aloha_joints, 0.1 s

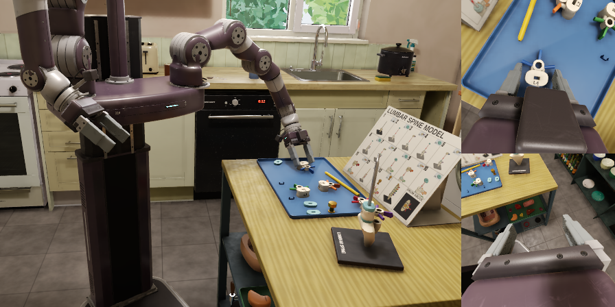R joints 41 -8 53 136 97 52 -10, 298 -163 303, 58 53 -62, 74 -65 13, 94. L joints 91 73 41 32 -129 -52 45, 192 639 37, 61 -6 -79, -10 -99 0, 64. Torso joints 844. Base. Camera 1156 -496 627, -73 58 -36, 61 79 4
[1.581, 1.267, 0.716, 0.565, -2.254, -0.910, 0.779, 0.68, 0.711, -0.145, 0.922, 2.376, 1.695, 0.902, -0.183, 1.00, 0.844, 0.000, 0.000, 0.000]

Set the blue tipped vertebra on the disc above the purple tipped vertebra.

[1.585, 1.310, 0.696, 0.541, -2.246, -0.911, 0.766, 0.68, 0.713, -0.144, 0.923, 2.375, 1.694, 0.903, -0.183, 1.00, 0.844, 0.000, 0.000, 0.000]
